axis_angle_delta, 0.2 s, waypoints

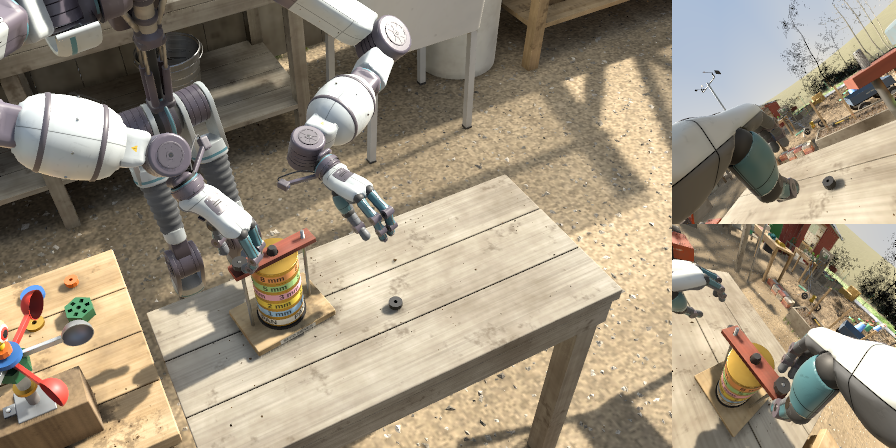R 613 -122 1029, -1 -2 -100, 92 38 -2, 47, tips 21 25 153, 34 92 155, 9 92 155. L 649 190 934, 60 14 -78, -77 -16 -62, 59, tips 22 -18 154, 33 -97 155, 9 -98 154. Base. Camera 1568 -449 2088, -61 36 -71, 55 83 -5

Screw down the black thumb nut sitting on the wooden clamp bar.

right position: 0.2 -0.1 0.2; rotation: 0.06 0.00 1.00 24.9; gripper: 4.7; thumb: 0.0 0.1 0.0; middle: 0.0 0.0 0.0
left position: 0.0 0.1 -0.1; rotation: 0.20 0.98 -0.05 0.5; gripper: 5.9; thumb: 0.0 0.1 0.0; index: 0.1 0.1 0.0
base: 0.0 0.0 0.0
